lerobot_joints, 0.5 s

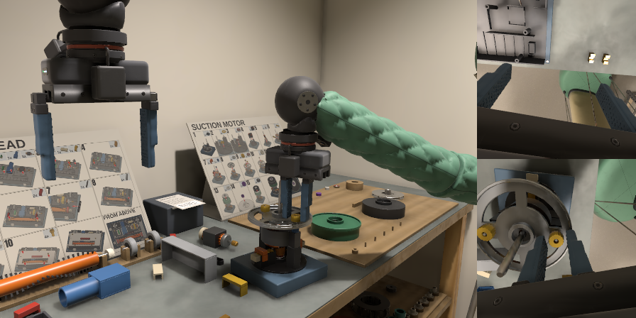R joints 19 18 -53 121 28 -115 135, 486 35 964, 0 0 -100, -95 -32 0, 26. L joints 50 85 -72 138 71 -78 55, 456 407 1107, 0 0 -100, 0 -100 0, 110. Torso joints 930. Base. Camera -29 580 1204, 77 -61 -18, -62 -79 1
{"right_j1.pos": 18.9, "right_j2.pos": 17.7, "right_j3.pos": -53.4, "right_j4.pos": 120.7, "right_j5.pos": 28.4, "right_j6.pos": -115.2, "right_j7.pos": 135.1, "right_grip.pos": 23, "left_j1.pos": 49.9, "left_j2.pos": 85.0, "left_j3.pos": -72.3, "left_j4.pos": 138.2, "left_j5.pos": 70.7, "left_j6.pos": -77.9, "left_j7.pos": 54.7, "left_grip.pos": 100, "t1.pos": 930.2, "forward.pos": 0.0, "left.pos": 0.0, "turn_left.pos": 0.0}

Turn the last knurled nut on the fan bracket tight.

{"right_j1.pos": 32.4, "right_j2.pos": 24.6, "right_j3.pos": -67.0, "right_j4.pos": 121.6, "right_j5.pos": 41.1, "right_j6.pos": -107.8, "right_j7.pos": 100.1, "right_grip.pos": 24, "left_j1.pos": 49.9, "left_j2.pos": 85.1, "left_j3.pos": -72.3, "left_j4.pos": 138.2, "left_j5.pos": 70.7, "left_j6.pos": -77.8, "left_j7.pos": 54.7, "left_grip.pos": 100, "t1.pos": 930.2, "forward.pos": 0.0, "left.pos": -0.1, "turn_left.pos": 0.0}
